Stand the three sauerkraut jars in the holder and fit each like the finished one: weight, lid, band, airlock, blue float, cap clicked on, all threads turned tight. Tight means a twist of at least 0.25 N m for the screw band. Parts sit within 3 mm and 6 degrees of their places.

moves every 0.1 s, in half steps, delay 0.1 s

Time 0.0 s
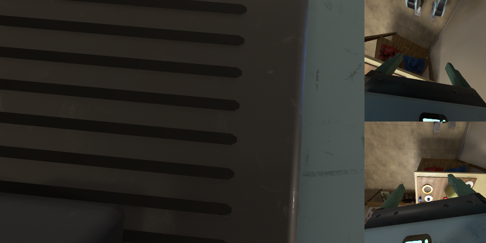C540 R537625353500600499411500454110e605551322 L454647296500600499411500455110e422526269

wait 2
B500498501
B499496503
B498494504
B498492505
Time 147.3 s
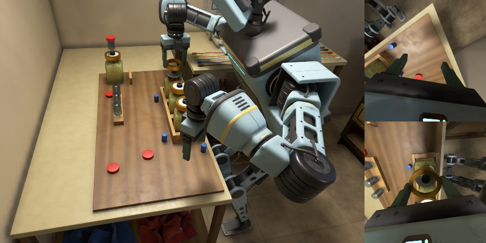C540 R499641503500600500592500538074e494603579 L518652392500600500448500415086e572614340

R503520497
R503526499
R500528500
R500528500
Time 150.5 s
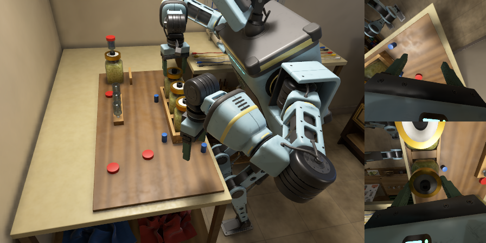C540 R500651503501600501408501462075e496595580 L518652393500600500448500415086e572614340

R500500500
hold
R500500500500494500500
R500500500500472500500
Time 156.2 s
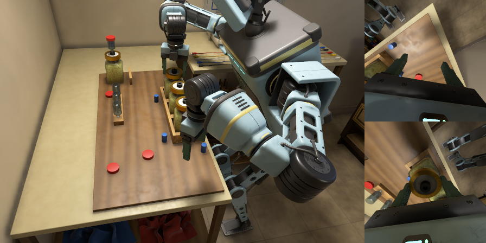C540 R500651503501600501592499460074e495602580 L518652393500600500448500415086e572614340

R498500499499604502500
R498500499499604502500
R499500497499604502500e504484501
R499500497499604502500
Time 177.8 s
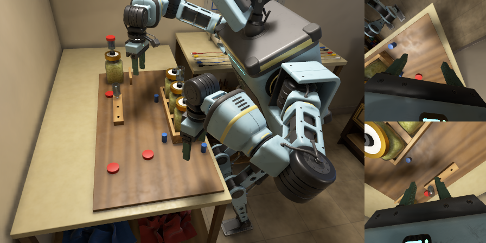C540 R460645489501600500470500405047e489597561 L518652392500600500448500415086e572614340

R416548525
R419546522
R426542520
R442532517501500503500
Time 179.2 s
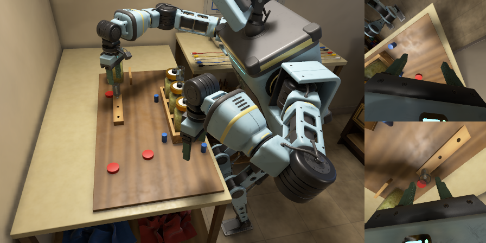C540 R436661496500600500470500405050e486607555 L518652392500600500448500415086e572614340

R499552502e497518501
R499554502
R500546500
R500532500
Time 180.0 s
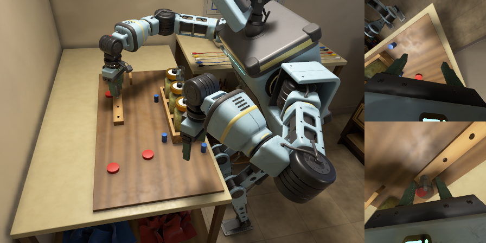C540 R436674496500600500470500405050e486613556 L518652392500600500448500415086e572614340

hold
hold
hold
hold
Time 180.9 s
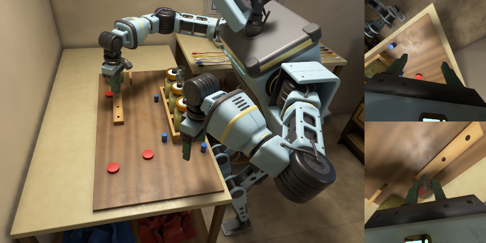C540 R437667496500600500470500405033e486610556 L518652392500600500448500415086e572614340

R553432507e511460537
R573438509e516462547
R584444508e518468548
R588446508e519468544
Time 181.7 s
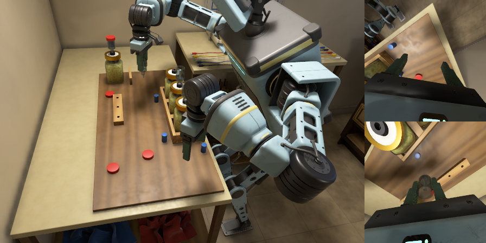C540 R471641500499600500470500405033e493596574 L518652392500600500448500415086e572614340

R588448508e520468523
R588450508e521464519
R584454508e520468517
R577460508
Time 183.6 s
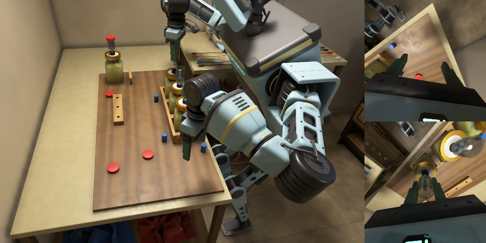C540 R500633503500600501470501405033e498589580 L518652392500600500448500415086e572614340

R500516500
R500510500
R500506500
hold
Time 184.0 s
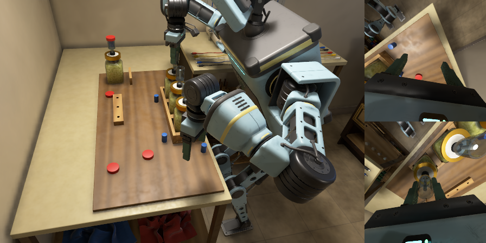C540 R500636503500600501470500405033e498590580 L518652392500600500448500415086e572614340

hold
hold
R498506499
R497514501
R497516501
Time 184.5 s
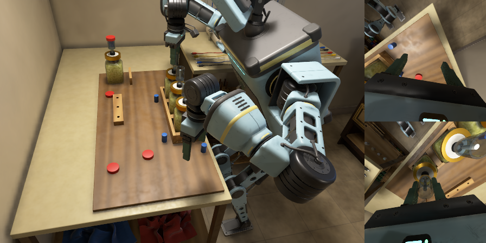C540 R500638503500600500470500405033e498591580 L518652392500600500448500415086e572614340

R500510500500500500511
hold
hold
hold
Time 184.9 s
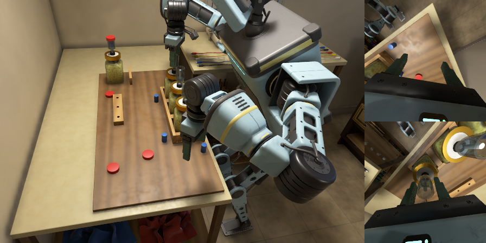C540 R500639503500600501470501405044e498592580 L518652392500600500448500415086e572614340

R500500500
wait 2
R500478500
R500454500e508474501
R500430500498498499500e513464498
R498422499497492495500
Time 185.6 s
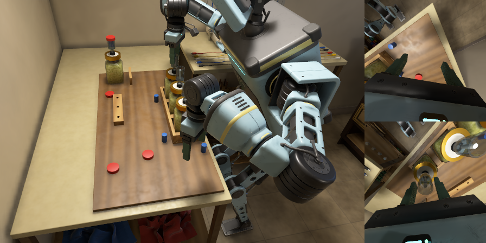C540 R499629503500600500470500405044e499587580 L518652392500600500448500415086e572614340

R475448494497484489500
R449488490497476484497
R435524487497472482500
R433544487497470482500
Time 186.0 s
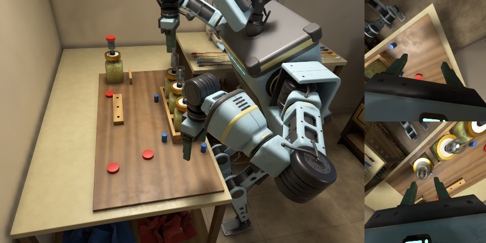C540 R490625501512599499486500401041e496590576 L518652392500600500448500415086e572614340

R442560490498470480500
R454572493500470481500e477542474
R473582498501470484500
R490586499501472484497
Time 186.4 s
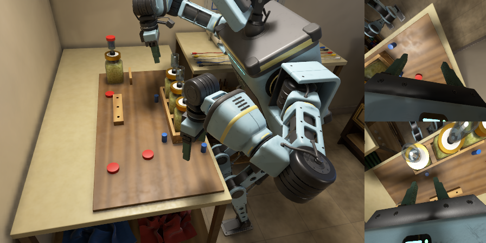C540 R480640499526596503510500400041e491600570 L517652392500600500448500415086e572614340

R497592501502478486497
R499594502502486492500
R502592501501494496500e496542501
R502586501e499536504
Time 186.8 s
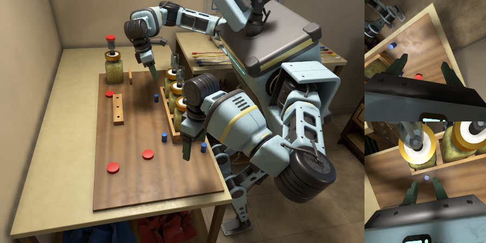C540 R480661500534594507521500402038e489611568 L518652392500600500448500415086e572615340

R500568500e499530502
R498550499e499520497
R500534500
R500516500
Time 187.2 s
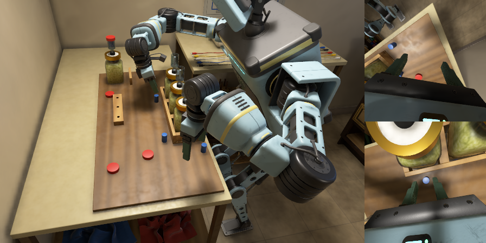C540 R480673500534594508521500402038e489616568 L518652392500600500448500415086e572614340

R500506500
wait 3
R500500500
hold
hold
R502512501
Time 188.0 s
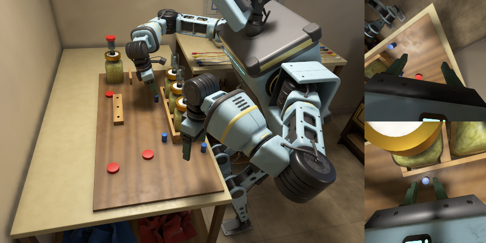C540 R480674500533594507521500402038e489616569 L518652392500600500448500415086e572614340

R502524501
R502528501
R500522500
R501512498
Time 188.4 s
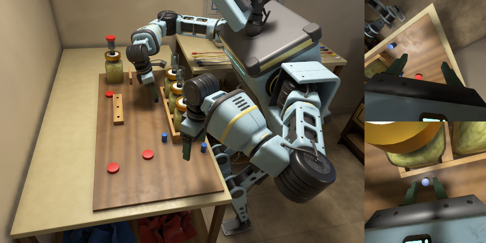C540 R481679500533594507521500402038e489619568 L518652392500600500448500415086e572614340

hold
R500500500
R500500500500500500476
hold
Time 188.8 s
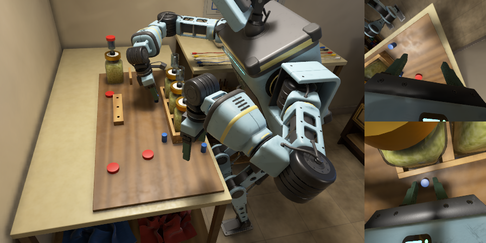C540 R481679500533594507521500402030e489619568 L518652392500600500448500415086e572614340

hold
hold
hold
hold
R500482500500500500493
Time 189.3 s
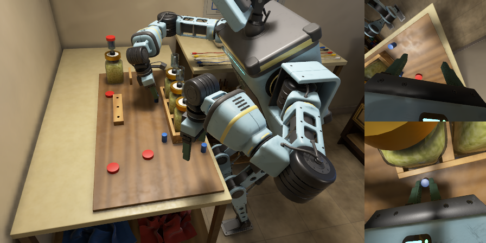C540 R481679499533594507521500402020e489619568 L518652392500600500448500415086e572614340

R500460500500500500504
R500434500
R502414501
R502400501500506500500e504448506
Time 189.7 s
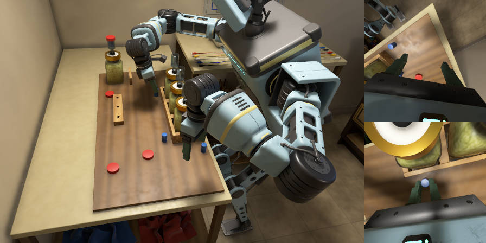C540 R481663500533594507521500402020e489614569 L518652392500600500448500415086e572614340

R503394499500514500500e506444506
R501392498501522498500e508450502
R501392498501526498500e510450503
R501392498500528500500e510450501
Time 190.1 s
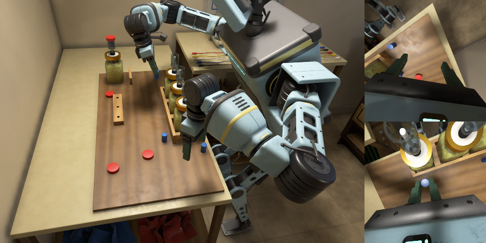C540 R481639499534594501503500400020e490601570 L518652392500600500448500415086e572614340

R505394497500528500500e516440503
R516398501498526499500e524430510
R536410505498526499500e527442519
R559434513500528500500e529462535
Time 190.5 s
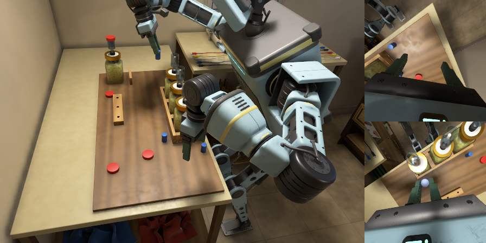C540 R485620499533594494485499401020e495588572 L518652392500600500448500415086e572614340

R576462518501526498500e529478545
R568480516501518498500
R551492510501510498500e511504525
R528508505
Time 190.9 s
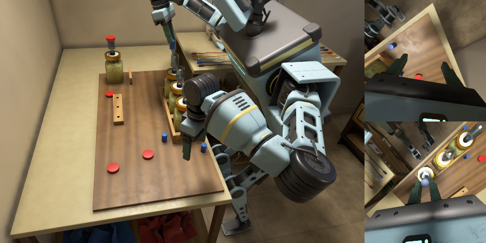C540 R500614503532594490470500405020e500585580 L518652392500600500448500415086e572614340

R508520502498502499500
R500520500
R498512499500500500500
R498506499
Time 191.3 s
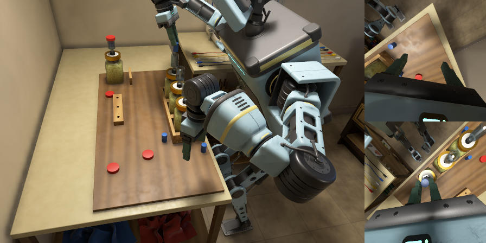C540 R500617503533594489470500405020e500588581 L518652393500600500448500415086e572614340

hold
hold
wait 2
R500510500
R500520500
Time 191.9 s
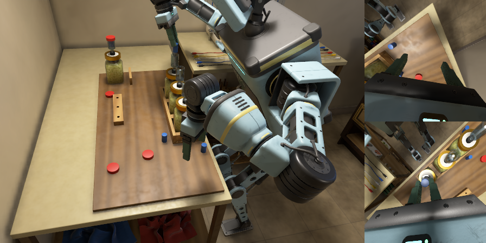C540 R500618503533594490470500405020e500588581 L518652392500600500448500415086e572614340

R500528500
R500530500
R500528500
R500522500
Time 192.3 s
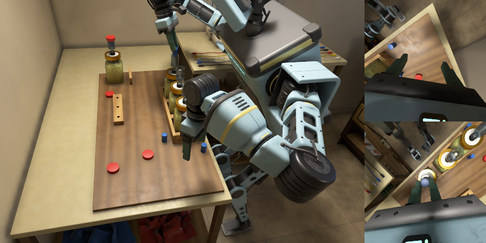C540 R500624503533594490470500405020e499591582 L518652392500600500448500415086e572614340

R498516499
R498510499
R500504500
hold
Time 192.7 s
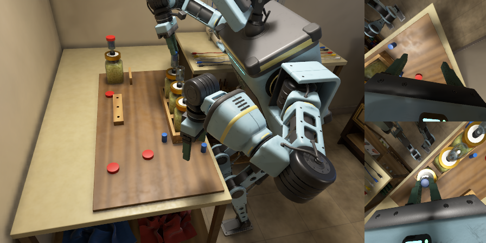C540 R500627503533594490470500405020e499592583 L518652392500600500448500415086e572614340

hold
hold
R500500500500500500510
R500500500500500500509
hold
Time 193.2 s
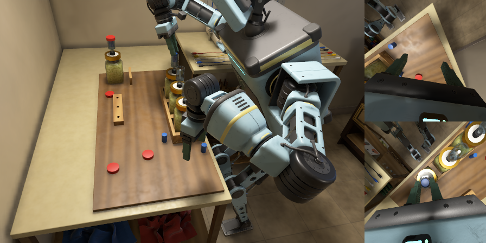C540 R500627503533594490470500405029e499592583 L518652392500600500448500415086e572614340

hold
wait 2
R496480501 L505510516499496497493
R487466502501500503504 L514522534497492495479
R457492503502500507500 L519532550496488492500
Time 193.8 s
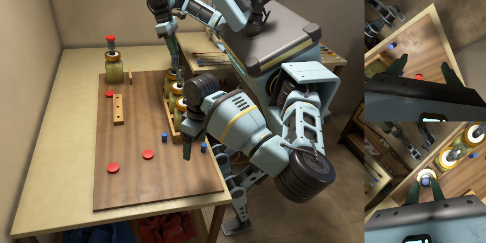C540 R498623503532594490470500405029e499591582 L519654396502600499450500413071e569615341

R425526503503500509508e492504487 L523540564495484490480
R408546506503500509500 L526546574495484490500
R405550507505500512512 L530546575495482490487
R408554506505500512500 L529542573495482488500e436514536
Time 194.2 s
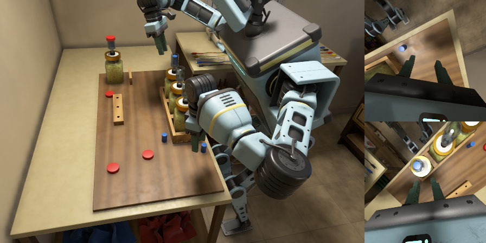C540 R480631504525596492470500405040e496594579 L525663412510599495461499408039e557619347

R406554505504500514505 L524540567497484489500
R405556507504500514500 L519532552498488493500
R406554505503502511504 L514524536499494496500
R406554505503502511500e483516467 L508518520
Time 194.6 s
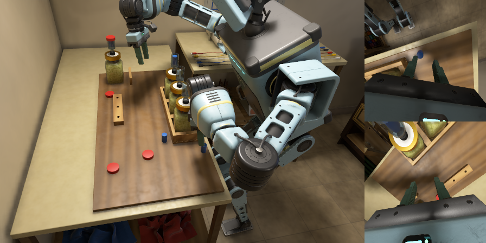C540 R462642505518598495470500405049e492599573 L529670423516599494469499405039e546622353

R406554505504500514504 L503512505
R404552504504500514500 L500506500
R406554505504500514504
R410560504504500514500
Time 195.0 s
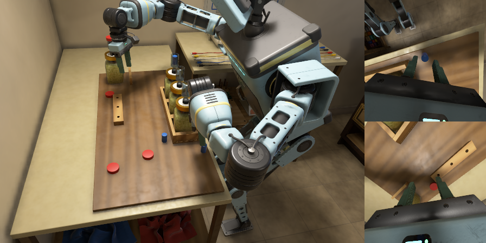C540 R439655506508600498470500405057e488604564 L530672424517598495470500405039e546624354

R417564504505500512500
R438574503503500509500e490534461
R461580502501500509500e494532479
R483570501
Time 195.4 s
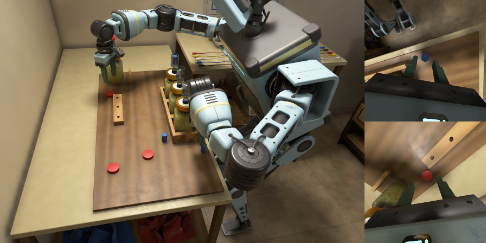C540 R425671507501600500470500405057e486611555 L530672424517598495470500405039e546623354

R494552500
R500534500
R500518500
R500508500
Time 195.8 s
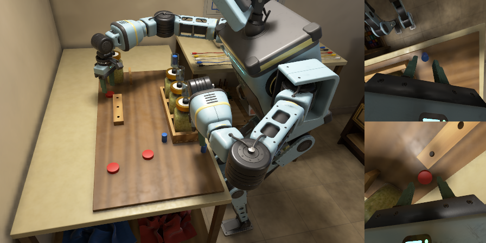C540 R425679507501600500470500405057e485615555 L530672424517598495470500405039e546623354

hold
hold
L503514499
L503526499
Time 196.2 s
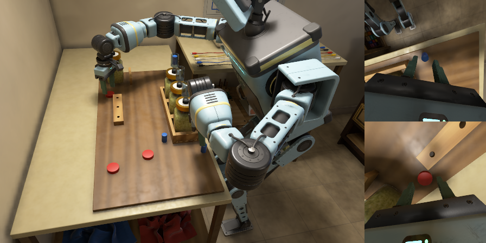C540 R425680507500600500470500405057e485615555 L530674424517598495470500405039e546624354

L503528499
L501522498
L500512500
hold
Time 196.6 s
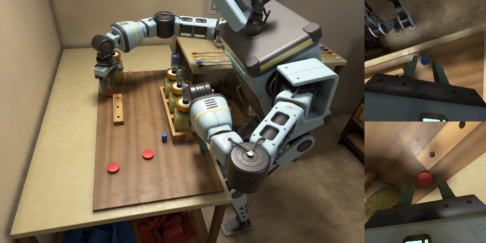C540 R425680507500600500470500405057e485615555 L530678424517598495470500405039e547627354

hold
L500500500500500500475
hold
hold
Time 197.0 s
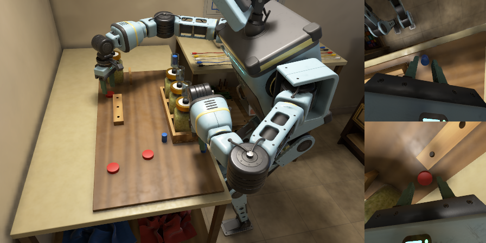C540 R425679507500600500470500405057e485615555 L530678424517598495470500405020e547627354

hold
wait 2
L500482500500496500500
L500462500500490500500
L499438502500480500500
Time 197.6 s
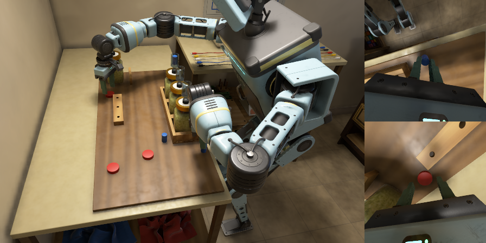C540 R425680507500600500470500405057e485615555 L530676424517598495472500404020e547625353

L501422503500472500500e499452497
L501410503500466500500
L501406503500464500500
L499404504500464500500
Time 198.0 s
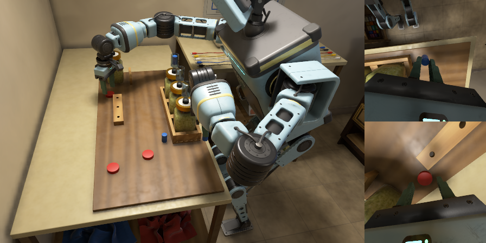C540 R425680507500600500470500405057e485616555 L531658424517599499494500400020e547614353

L496404505500464500500e501444504
L492406512501464498500e499440510
L487408521501464498500
L478414529500464500500
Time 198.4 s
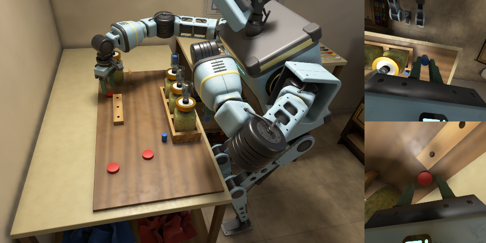C540 R425679507500600500470500405057e485615555 L529636426517598504522500402020e546601355

L471418537500464500500e484432535
L463430549500464500500e484424543
L455440559499464502500e474436553
L452452564499464502500e469452557
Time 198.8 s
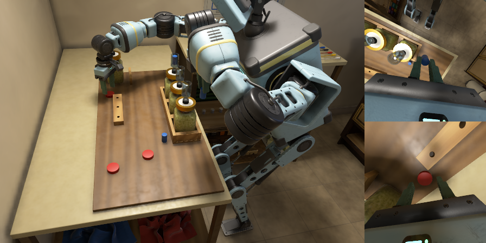C540 R425679507500600500470500405057e485615555 L522619436516598508548499412020e541586365

L450462562502468501500e469464557
L460480550502476501500
L472498535499484502500
L486514518499492502500
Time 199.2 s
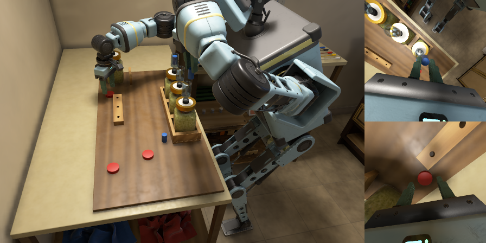C540 R425679507500600500470500405057e485615555 L512613449513599511567500426020e535581375

L496522505
L501520498
L500514500
L500506500
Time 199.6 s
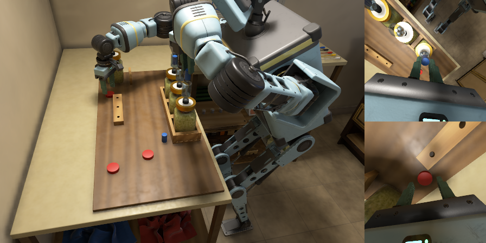C540 R425680507500600500470500405057e485615555 L512616449513599511568500426020e535583375

hold
hold
hold
hold
L500510500
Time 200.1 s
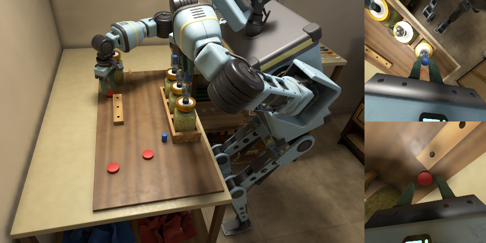C540 R425679507500600500470500405057e485615555 L512617449513599511567500426020e535583375

L500522500
L500530500
L500532500
L500528500e500510494
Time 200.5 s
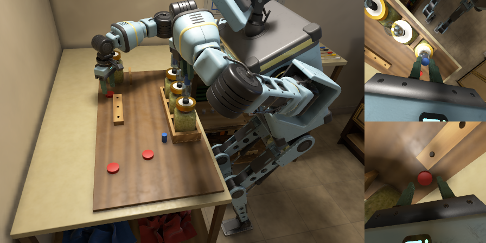C540 R425680507500600500470500405057e485615555 L512623449513599511567500426020e534586373

L500524500e502506492
L500516500
L498510499
hold
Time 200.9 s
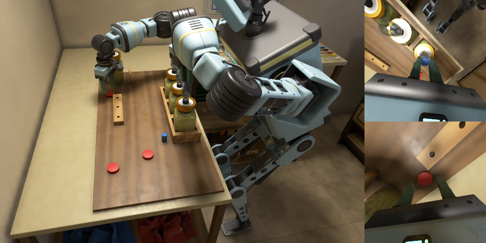C540 R425679507500600500470500405057e485616555 L512627449513599511567500426020e534587373

L500502500
hold
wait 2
L501500498500500500510
L501500498500500500509
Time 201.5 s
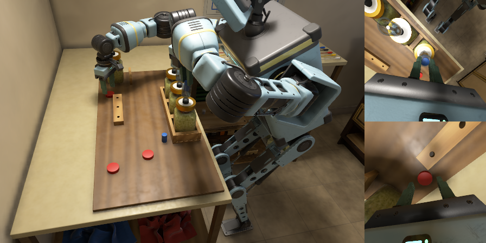C540 R425679507500600500470500405057e485616555 L512627449513599511567500426028e534587373

hold
hold
hold
hold
L497482497501500498500
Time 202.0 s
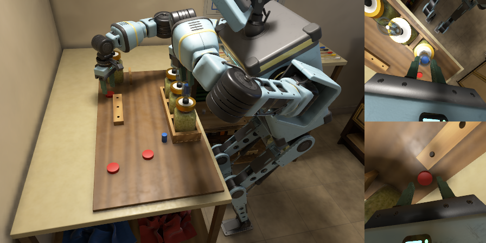C540 R425680507500600500470500405057e485616555 L512626449513599511567500426029e534587373

L488468492503502497504
L462488475503506497500
L440520457504506495503
L433548453506508494500e494538487
